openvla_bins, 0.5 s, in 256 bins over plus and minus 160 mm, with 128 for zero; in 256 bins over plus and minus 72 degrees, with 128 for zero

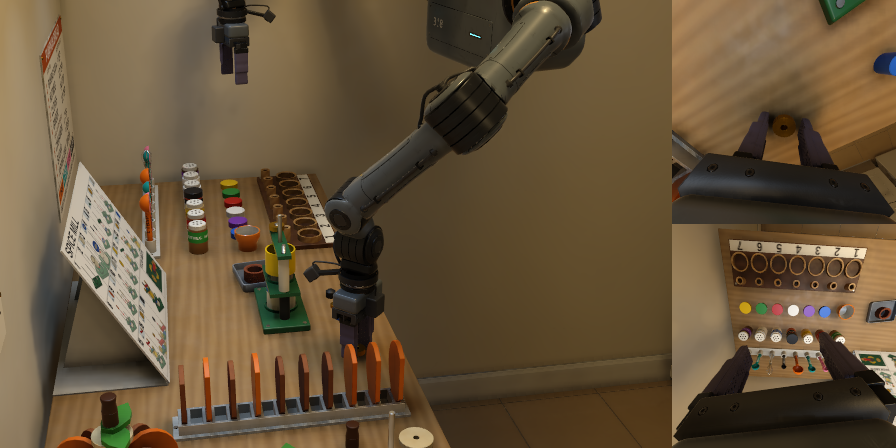R -240 -353 2123, -1 92 40, 41 37 -83, 94. L 38 221 1630, -1 92 40, 53 -34 78, 42. Base. Camera 868, 1 -92 -40

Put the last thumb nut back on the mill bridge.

128 128 128 128 128 128 255 128 130 129 128 128 128 6 128 128 128
